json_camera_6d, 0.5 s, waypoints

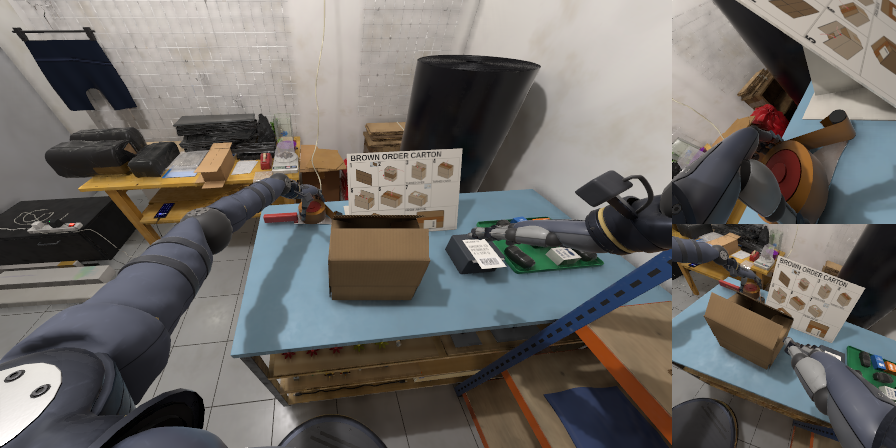R 281 88 380, -30 84 45, -4 -48 88, 28, tips 56 103 75, 27 140 101, 4 153 102, -17 145 97, -40 122 85. L -91 -63 903, 9 64 76, -57 66 -49, 96, tips 15 15 121, 21 -104 125, 4 -104 126, -12 -101 122, -28 -94 107. Base. Head 17 43. Camera 1395, 0 -73 -68
{"right": {"position": [0.281, 0.088, 0.380], "rotation": [-0.952, -0.249, -0.179, -0.038, -0.482, 0.875], "gripper": 0.028, "thumb": [0.056, 0.103, 0.075], "index": [0.027, 0.140, 0.101], "middle": [0.004, 0.153, 0.102], "ring": [-0.017, 0.145, 0.097], "little": [-0.040, 0.122, 0.085]}, "left": {"position": [-0.091, -0.063, 0.903], "rotation": [0.814, 0.395, -0.426, -0.574, 0.656, -0.490], "gripper": 0.096, "thumb": [0.015, 0.015, 0.121], "index": [0.021, -0.104, 0.125], "middle": [0.004, -0.104, 0.126], "ring": [-0.012, -0.101, 0.122], "little": [-0.028, -0.094, 0.107]}, "base": [0.000, 0.000, 0.000], "head": [0.300, 0.749]}

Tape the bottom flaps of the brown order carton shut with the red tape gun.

{"right": {"position": [0.281, 0.088, 0.380], "rotation": [-0.952, -0.249, -0.179, -0.038, -0.482, 0.875], "gripper": 0.028, "thumb": [0.056, 0.103, 0.075], "index": [0.027, 0.143, 0.097], "middle": [0.004, 0.153, 0.101], "ring": [-0.017, 0.145, 0.097], "little": [-0.040, 0.122, 0.085]}, "left": {"position": [-0.091, -0.062, 0.903], "rotation": [0.814, 0.395, -0.426, -0.575, 0.656, -0.489], "gripper": 0.087, "thumb": [0.015, -0.029, 0.124], "index": [0.020, -0.080, 0.128], "middle": [0.004, -0.087, 0.126], "ring": [-0.012, -0.093, 0.123], "little": [-0.028, -0.100, 0.105]}, "base": [0.000, 0.000, 0.000], "head": [0.298, 0.749]}
